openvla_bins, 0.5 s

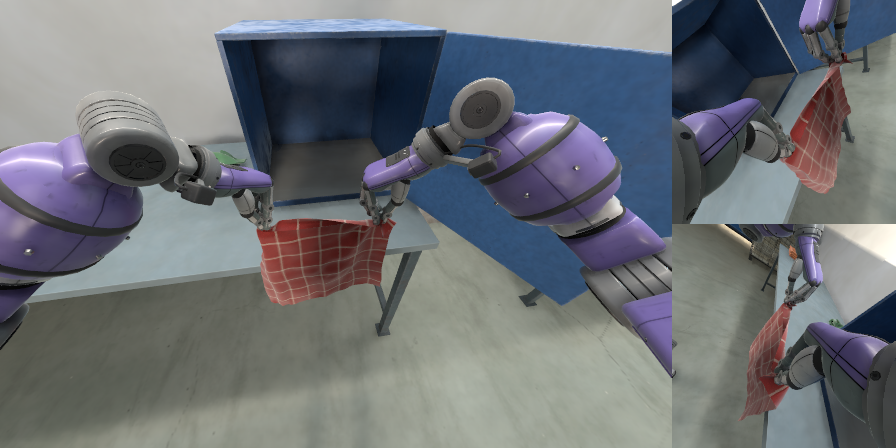R 82 -14 433, 0 71 71, -99 -12 12, 0, tips 15 39 125, 21 50 125, 5 49 126, -13 47 122. L -137 -2 418, 1 71 70, -52 60 -61, 0, tips 14 -45 124, 23 -47 125, 4 -50 127, -13 -47 122. Base. Head 0 45. Camera 1306, 0 -71 -71

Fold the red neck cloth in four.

137 162 157 128 134 132 0 128 128 128 128 128 128 128 128 128 128 128 128 135 158 162 128 86 87 0 128 128 128 128 128 128 128 128 128 128 128 128 128 128 128 128 128
